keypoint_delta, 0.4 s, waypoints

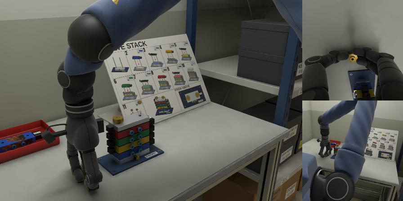R -155 424 566, 0 100 0, -49 0 87, 13, tips 0 -21 159, 15 8 159, -15 21 160. Base. Camera 427, 0 36 93, 100 0 0

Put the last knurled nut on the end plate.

R500490500493500512506500488t500504499i500500500m500496499 B500500500
